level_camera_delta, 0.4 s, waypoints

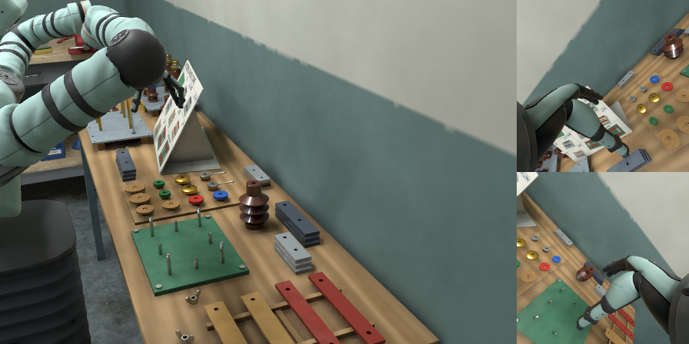R -229 349 1177, -1 100 0, 92 0 40, 81, tips 13 -10 103, 18 89 104, 3 90 105. L -357 371 1474, 0 100 0, -92 0 -40, 81, tips 13 10 103, 18 -89 104, 3 -90 105. Base. Camera 1493, -1 40 92, 100 2 0

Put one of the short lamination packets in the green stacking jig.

R498499501500500500500 L499500501500500500500 B505429485
